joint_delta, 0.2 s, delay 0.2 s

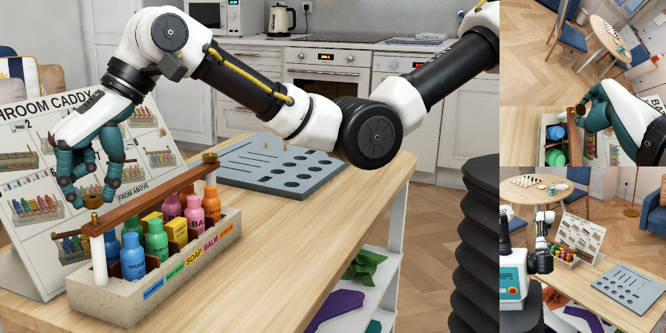R joints 60 -7 68 4 -88 -13, 703 -164 179, 0 0 -100, 95 30 0, 11, tips 15 29 124, 15 66 125, 7 45 63, -10 42 56, -22 42 51. Torso joints 294. Base. Camera 655 492 429, -23 -92 -32, -97 24 -1

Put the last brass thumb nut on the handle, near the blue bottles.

R495501491502509497489t501510497i501491498m500500500r500500500l501499501 B500500500
